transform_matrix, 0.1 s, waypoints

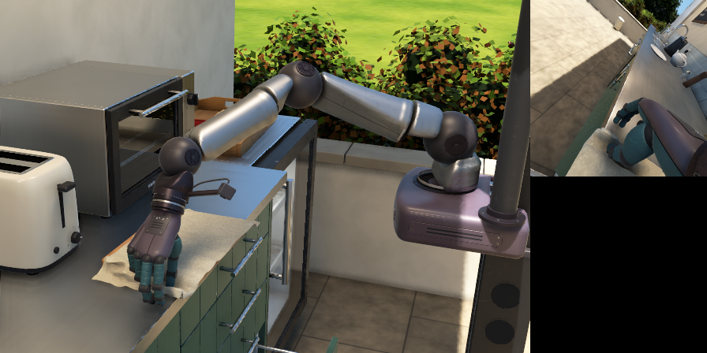R 500 519 926, 0 -3 -100, 2 100 -3, 37, tips 15 21 124, 23 73 125, 7 73 125, -10 41 65, -21 39 59. Camera 30 1467 1535, 27 -90 -35, -95 -30 3
matrix: -1.000 0.015 -0.002 0.500 0.015 0.999 -0.029 0.519 0.002 -0.029 -1.000 0.926; gripper: 0.037; thumb: 0.015 0.021 0.124; index: 0.023 0.073 0.125; middle: 0.007 0.073 0.125; ring: -0.010 0.041 0.065; little: -0.021 0.039 0.059

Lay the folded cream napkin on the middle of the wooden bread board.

matrix: -1.000 0.016 -0.003 0.500 0.016 0.999 -0.028 0.519 0.003 -0.028 -1.000 0.927; thumb: 0.015 0.022 0.124; middle: 0.007 0.072 0.125; ring: -0.010 0.040 0.066
